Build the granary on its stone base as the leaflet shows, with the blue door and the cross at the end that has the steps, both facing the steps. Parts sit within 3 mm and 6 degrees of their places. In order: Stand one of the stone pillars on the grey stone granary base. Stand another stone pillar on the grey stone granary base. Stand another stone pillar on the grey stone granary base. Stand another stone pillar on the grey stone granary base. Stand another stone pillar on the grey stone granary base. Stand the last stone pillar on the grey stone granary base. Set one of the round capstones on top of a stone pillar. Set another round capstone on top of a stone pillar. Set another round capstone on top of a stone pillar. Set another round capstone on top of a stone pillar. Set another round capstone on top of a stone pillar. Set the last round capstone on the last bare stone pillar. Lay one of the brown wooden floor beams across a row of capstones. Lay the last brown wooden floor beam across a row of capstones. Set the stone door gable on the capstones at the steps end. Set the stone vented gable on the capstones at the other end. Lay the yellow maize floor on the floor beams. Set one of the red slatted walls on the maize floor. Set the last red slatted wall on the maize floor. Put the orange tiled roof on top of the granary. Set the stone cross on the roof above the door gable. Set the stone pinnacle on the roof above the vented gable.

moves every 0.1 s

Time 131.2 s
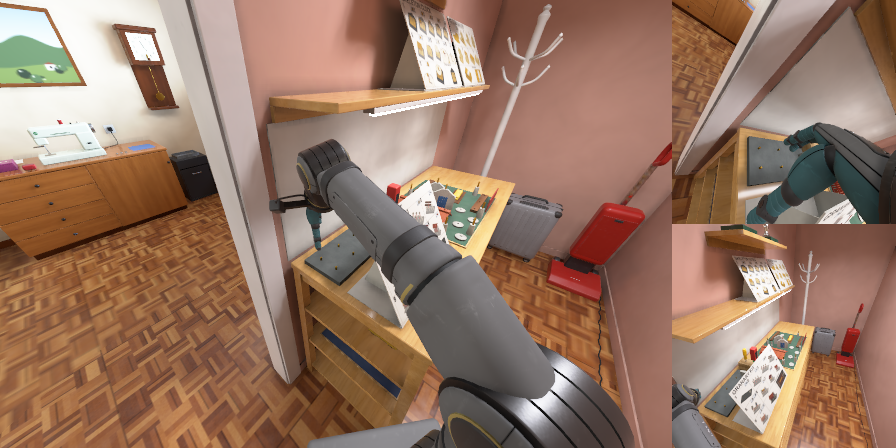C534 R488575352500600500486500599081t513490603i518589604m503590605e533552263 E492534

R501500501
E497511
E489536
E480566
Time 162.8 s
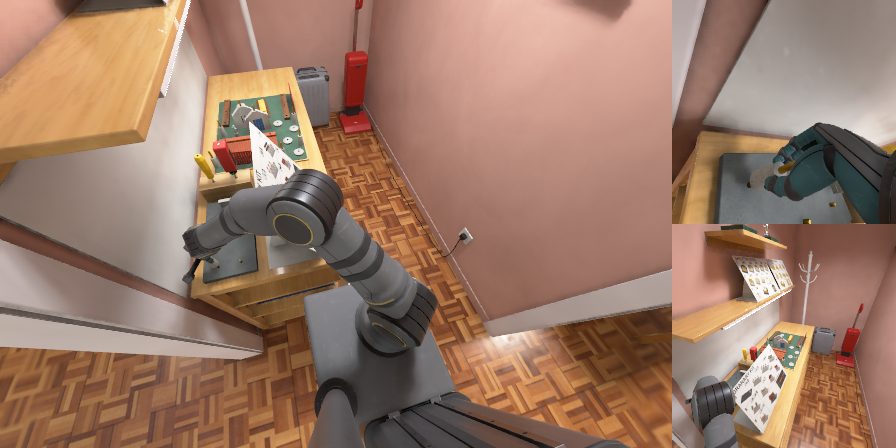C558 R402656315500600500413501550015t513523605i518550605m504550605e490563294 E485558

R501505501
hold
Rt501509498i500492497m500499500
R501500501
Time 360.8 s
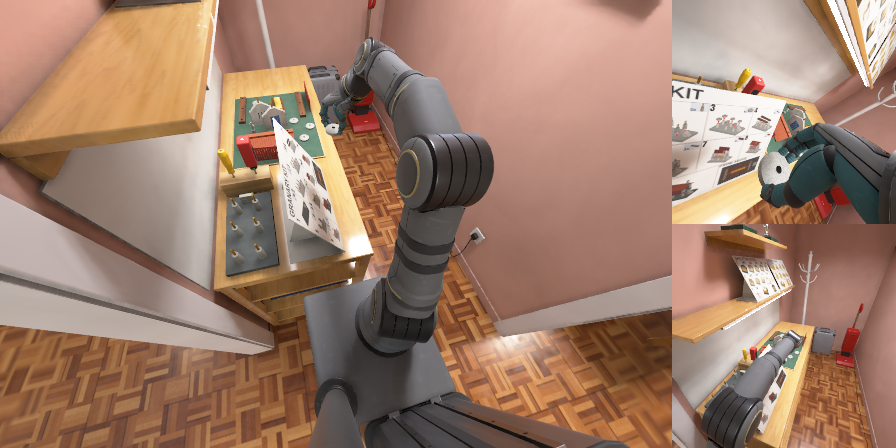C558 R497598391500600500429500570039t512514604i518566605m503565605e532549298 E485558

hold
hold
hold
R488498492
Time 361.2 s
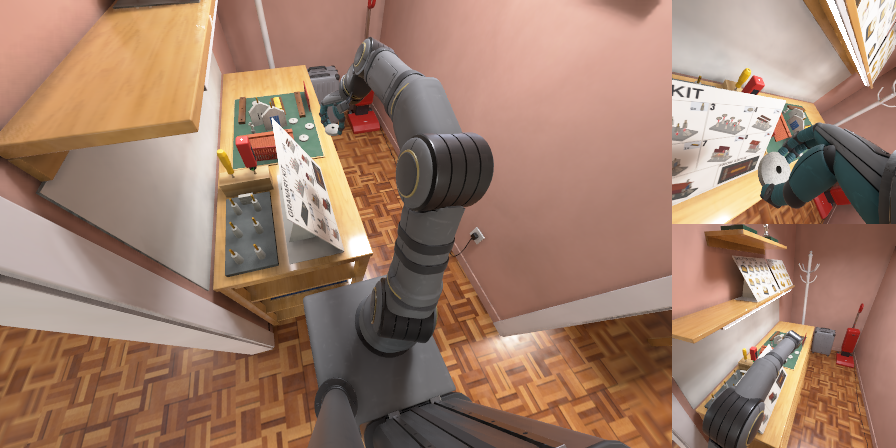C558 R497598391500600500429500570039t512514604i518566605m503565605e531549298 E485558

R475497482
R459496471
R448494464
R442494460
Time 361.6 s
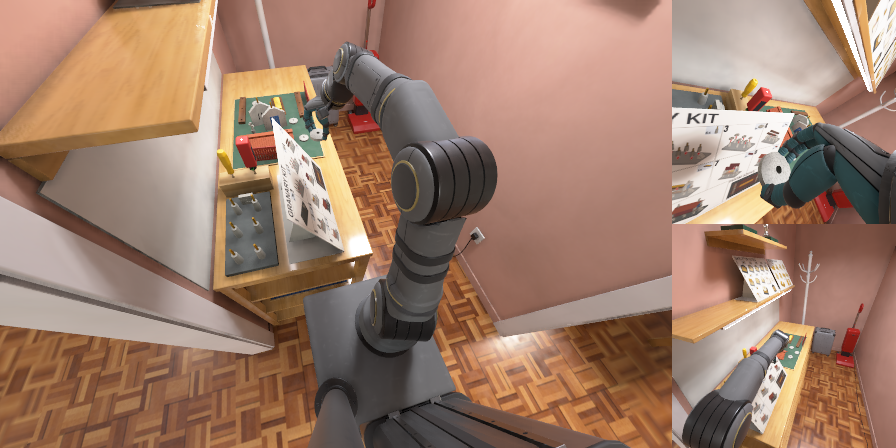C558 R484597382500600500429500570039t512514604i518566605m503565605e528547292 E485558

R439495459
R438499461
R436504464
R434512471500501500500
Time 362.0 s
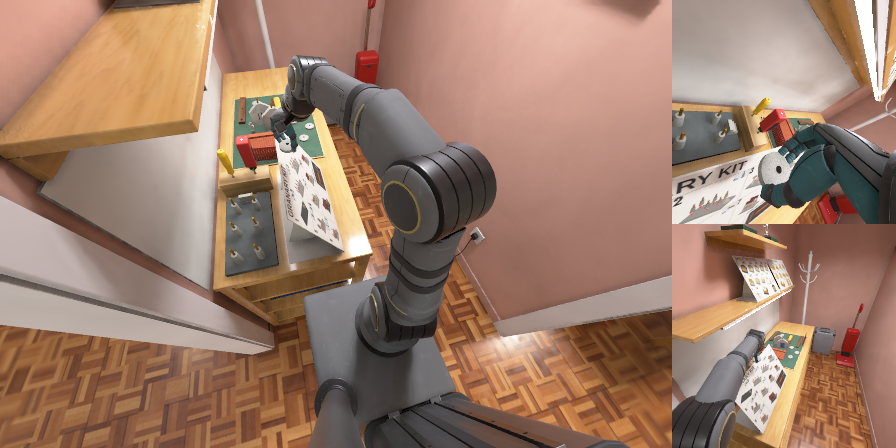C558 R467596371501600500429500570039t512514604i518566605m503565605e525545286 E485558

R433520477
R434528485
R436534493500500501500
R438540499
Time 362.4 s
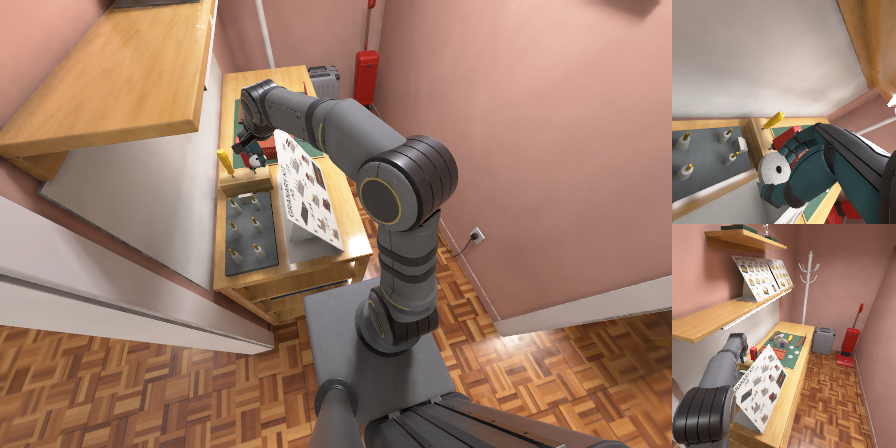C558 R443606365501600500430501571039t512514604i518566605m503565605e519547292 E485558

R441545504
R442547506
R443548507
R445550507501501501500
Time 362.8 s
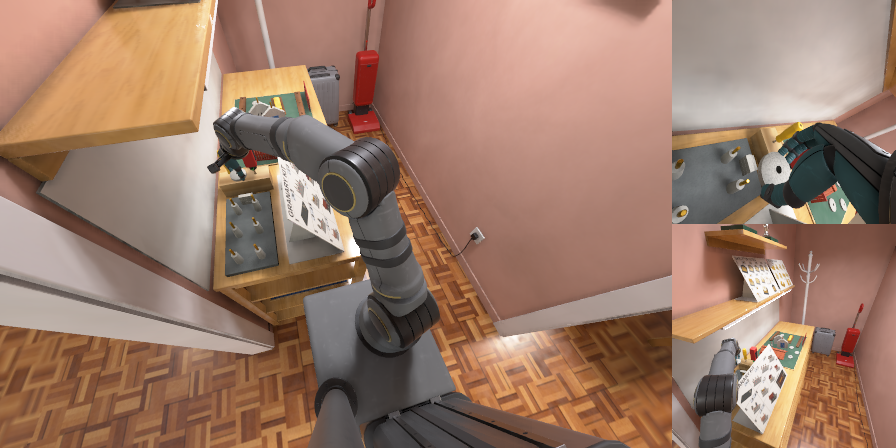C558 R425620366501600499430501571039t512514604i518566605m503565605e507556302 E485558

R448552507
R456553506
R465552505
R477546504
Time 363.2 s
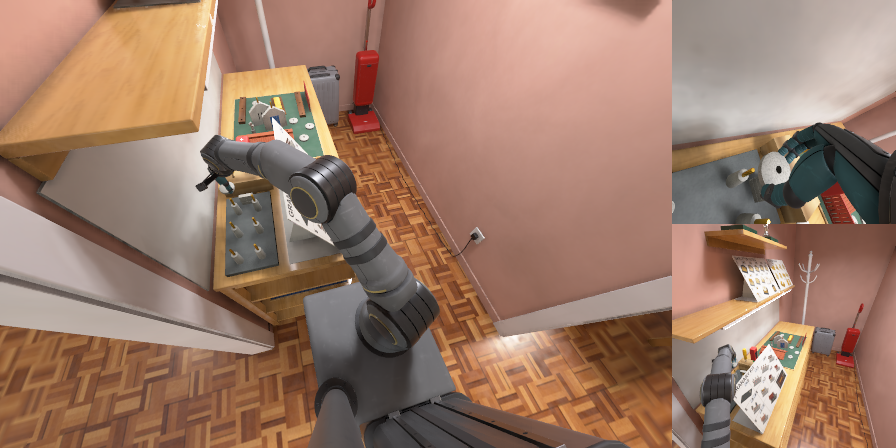C559 R411637368500600500430500572039t512514604i518566605m503565605e494568307 E485558

R487538503
R495527502
R499518501
R501510501
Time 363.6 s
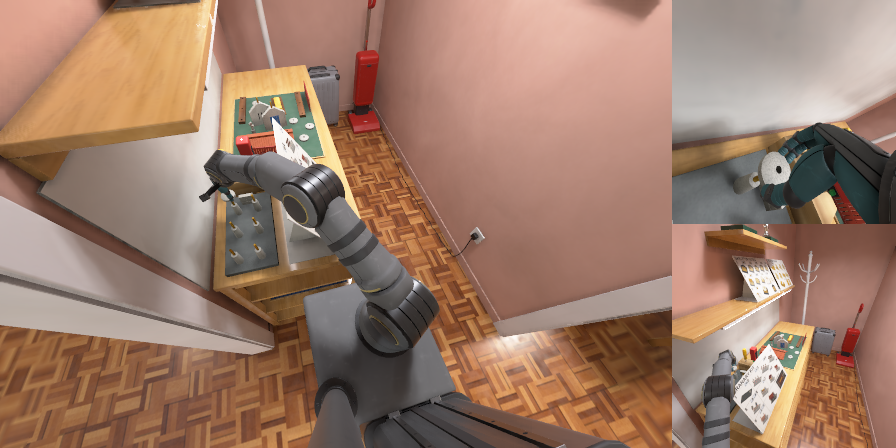C558 R408646368500600500430500572039t512514604i518566605m503565605e490574309 E485558

hold
R501502501
hold
Rt502513498
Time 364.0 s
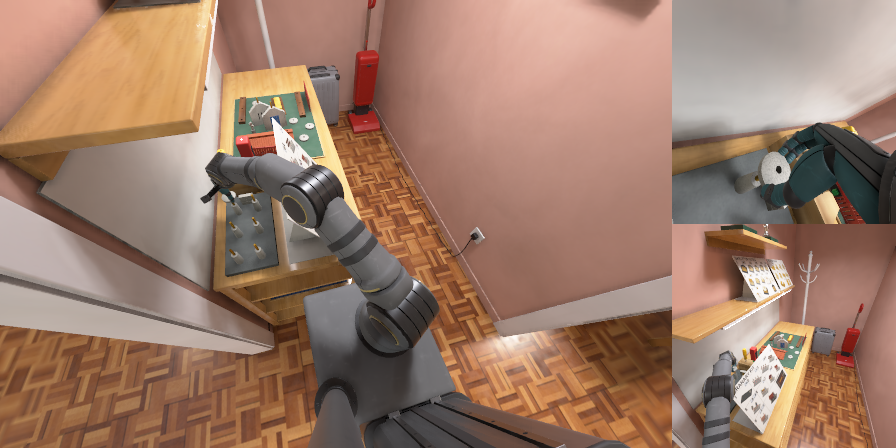C558 R408647368500600500430500572039t512514604i518566605m503565605e490575309 E485558

hold
hold
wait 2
R502499501
hold
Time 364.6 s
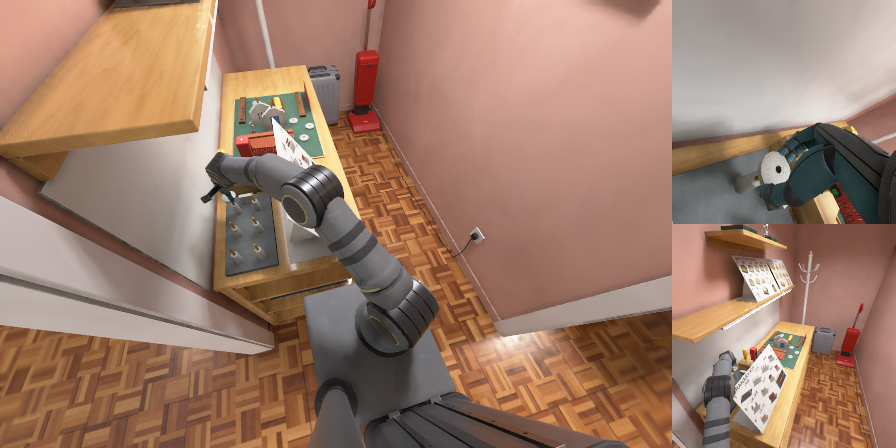C558 R408647369500600500430500572039t513514604i518566605m503565605e490575309 E485558

hold
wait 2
R501499501499500499500
R501500501498500498500
R501501502
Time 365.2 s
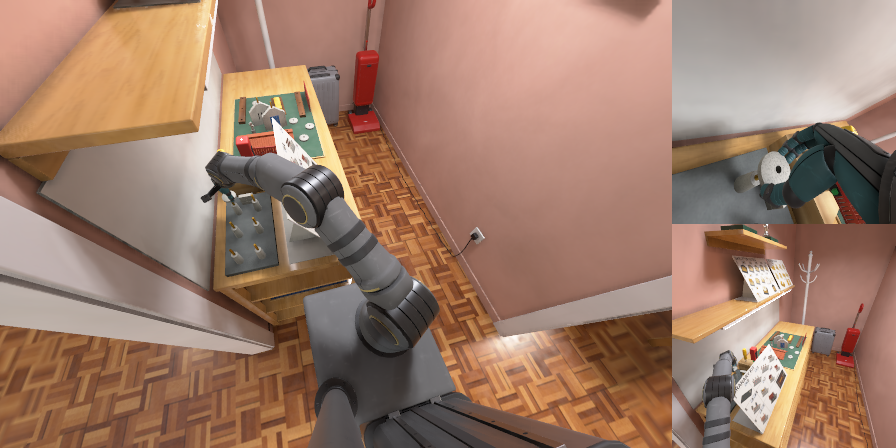C558 R408647369500600500430500572039t513514604i518566605m503565605e490575310 E485558

R501502501
R501503501
R501504500t500513498
R501504500
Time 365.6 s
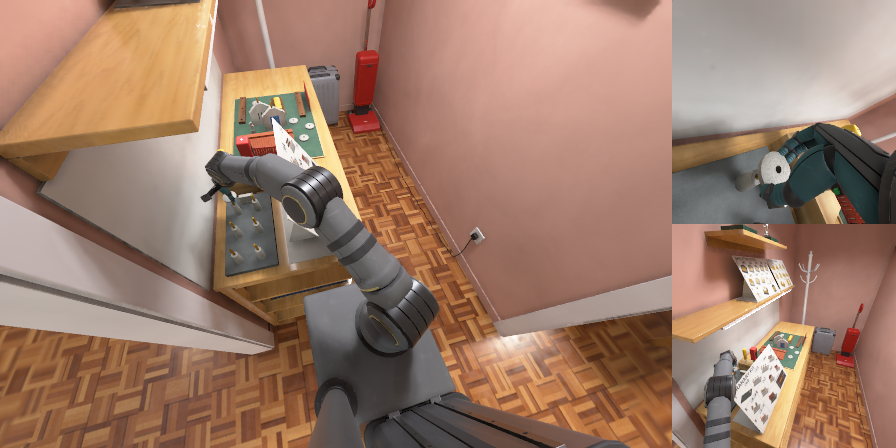C558 R408648369502600498430502572039t513514604i518566605m503565605e489576310 E485558

R501504500
R501504500
R501505500
R501506501
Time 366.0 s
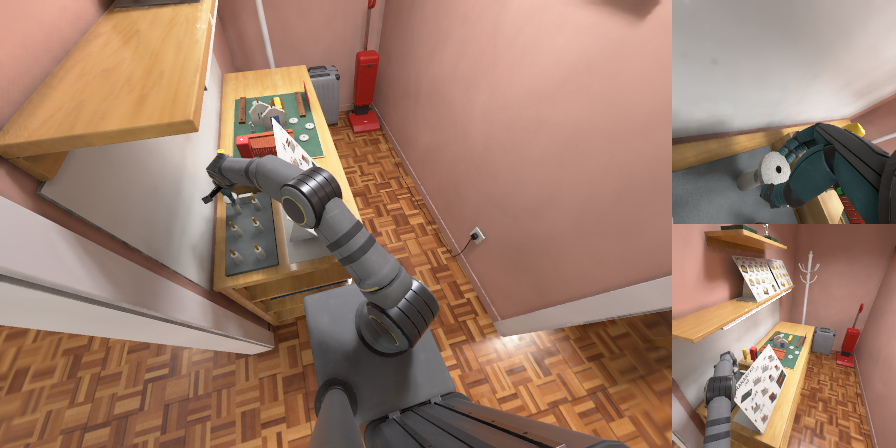C558 R408650369502600498430502572039t513514604i518566605m503565605e489577310 E485558

R501506501
R501506501
R501506500
R501506500
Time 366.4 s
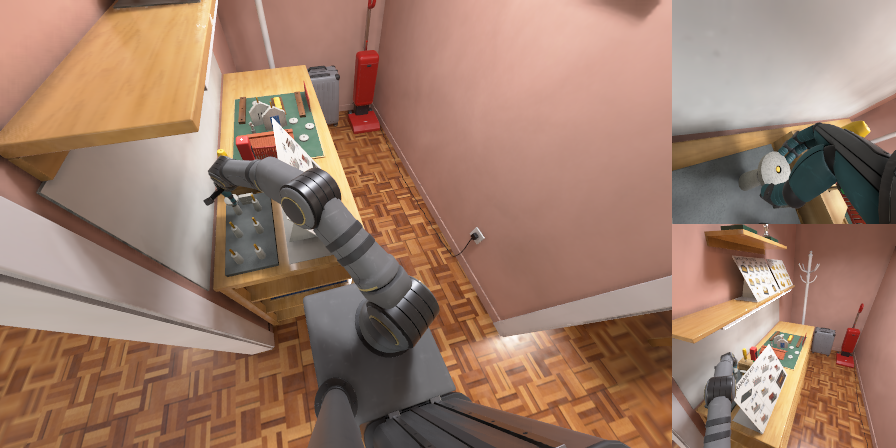C558 R408652369502600498430502572039t513514604i518566605m503565605e488578310 E485558

R501506500
R501506500
R501506500
R501506500
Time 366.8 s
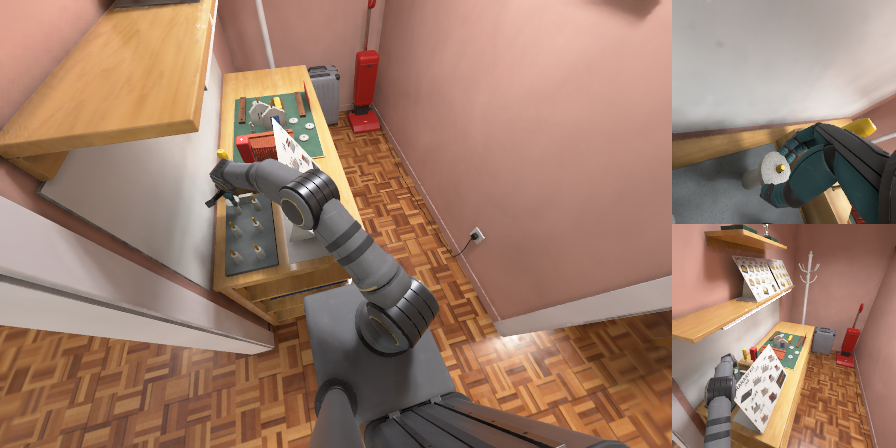C558 R408654369502600498430502572039t513514604i518566605m503565605e488579311 E485558

R501506500
R501506501
R501506501
R501506501
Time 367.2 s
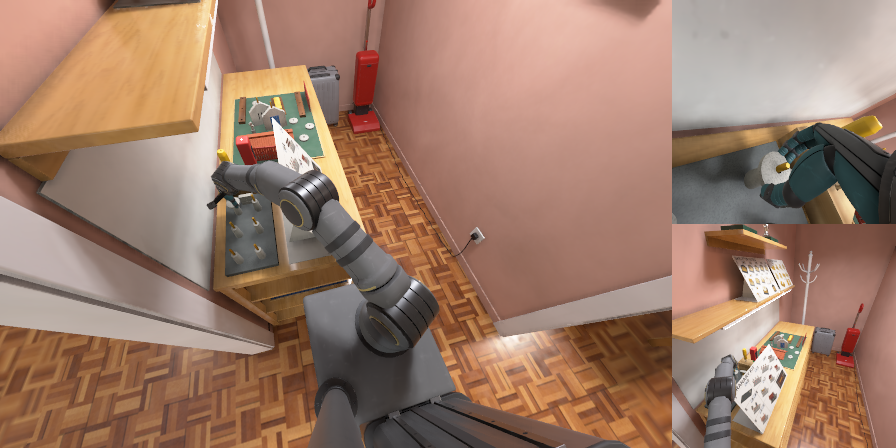C558 R408656369502600498430502572039t513514604i518566605m503565605e488580311 E485558

R501506500
R501505500
hold
hold
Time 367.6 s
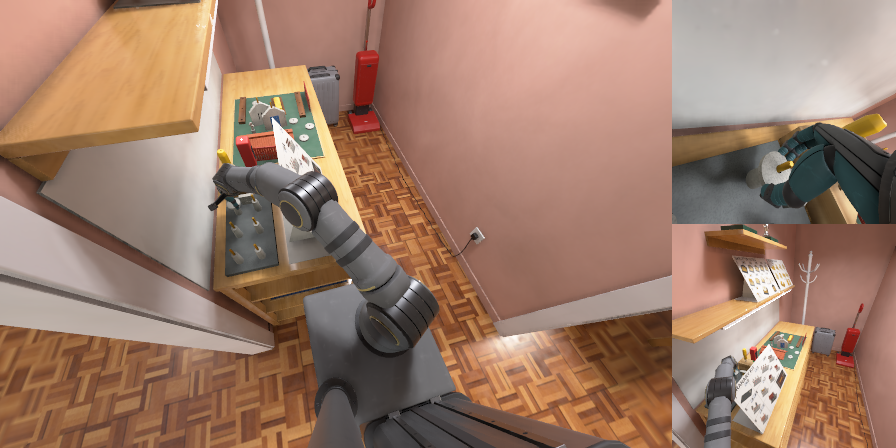C558 R408658369501600499430502572039t513514604i518566605m503565605e487581311 E485558

hold
R501499500
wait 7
Rt499509499i500494500m501497500
Rt500503500i500498500m500499500
Rt500499500i500501500m500501500
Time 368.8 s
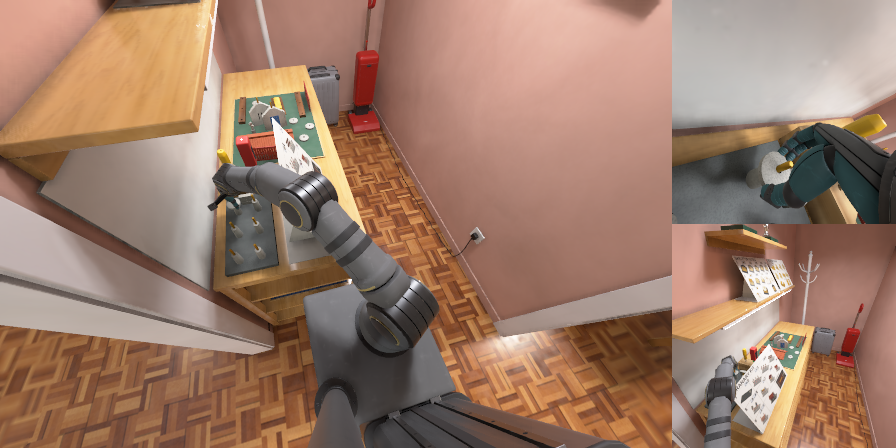C558 R408658369502600499430502572040t512513604i518566605m504566605e487580311 E485558

Rt500499500i500501500m500501500
Rt500498500i500502500m500502500
Rt500498500i500503500m500503500
Rt500493500i500506500m500506500
Rt500492500i500507500m500507500
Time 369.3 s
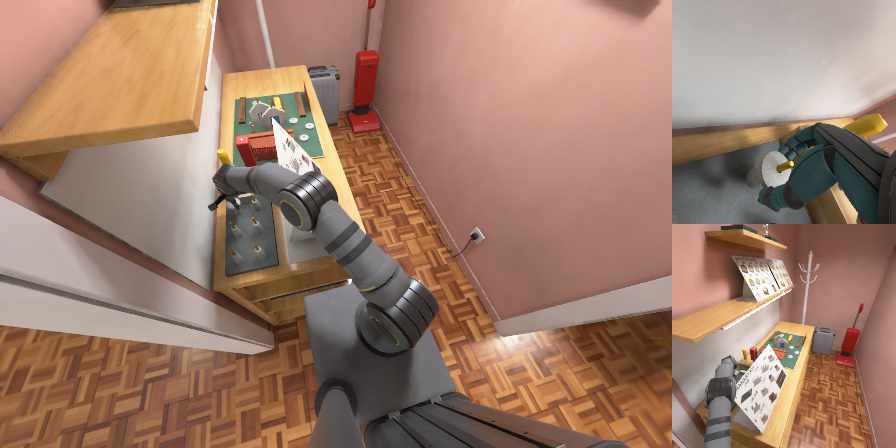C558 R408658369502600498430502572050t512508604i518571605m503571605e487580311 E485558

Rm500506500
hold
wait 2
R501497501
R502488501
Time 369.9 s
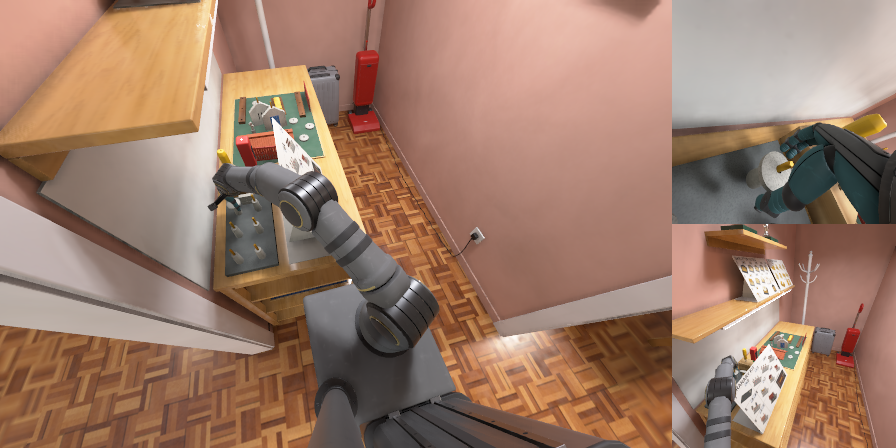C558 R408658369502600498430502572059t512503604i518575605m503575605e487580311 E485558

R504477500500501500500
R509462499500503500500
R516451497500505500500
R526443495500506500500
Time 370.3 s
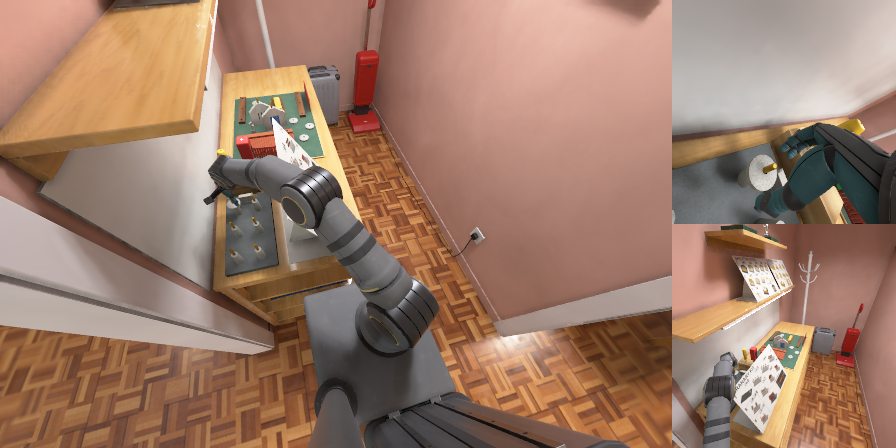C559 R410648369502600499432502573059t512503604i518575605m503575605e490575309 E485558

R534441493500507500500
R542443491500508500500
R547446490500508500500
R551448490500509499500
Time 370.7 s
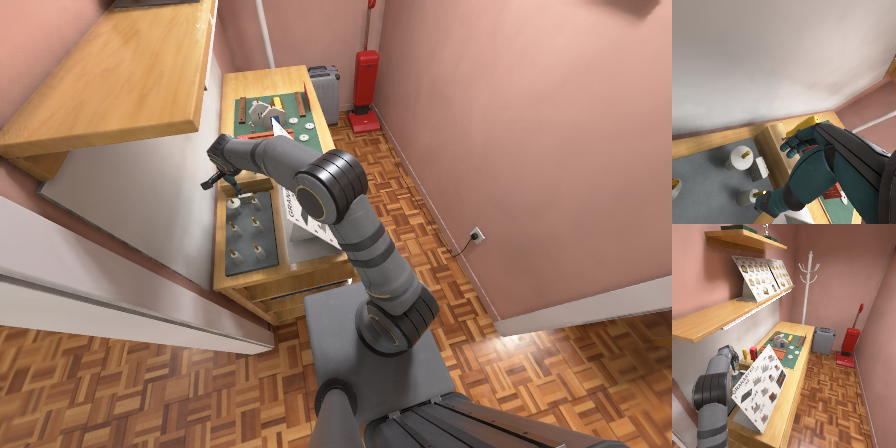C558 R421630366501600499438501578059t512503604i518575605m503575605e499560302 E485558

R553449489499509499500
R553450489499510499500
R554451489499510500500
R555453490500510500500
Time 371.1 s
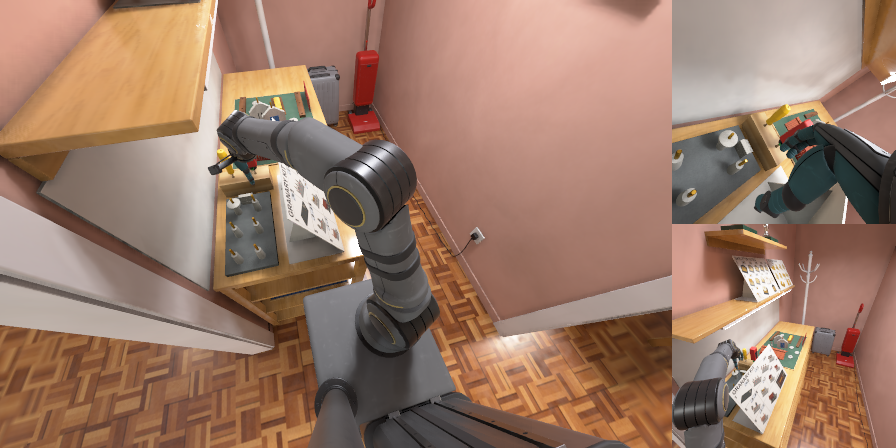C558 R438614363501600499447501584059t512503604i518575605m503575605e511550292 E485558

R558456491500510500500
R562463494500511499500
R566472498499511499500
R569485504499512499500
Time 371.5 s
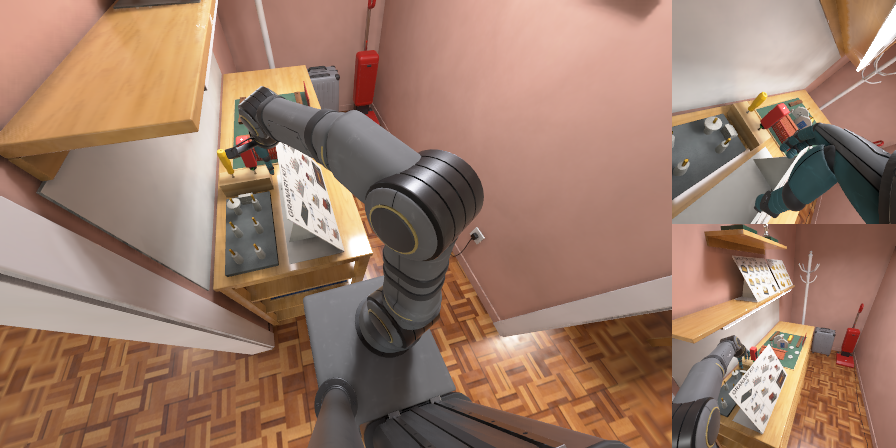C558 R456602361501600499457501590059t512503604i518575605m503575605e522544281 E485558

R570498509499512500500
R569510513500512500500
R567519516500512500500
R566525517500511499500
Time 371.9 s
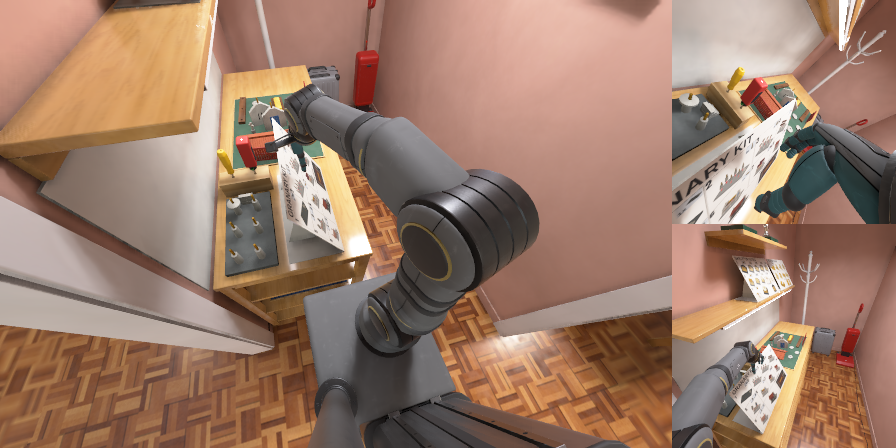C558 R478603364500600499469501595059t512503604i518575605m503575605e528543274 E485558

R565528518500511499500
R565529519500511499500
R564529519500512500500
R564529519500512500500
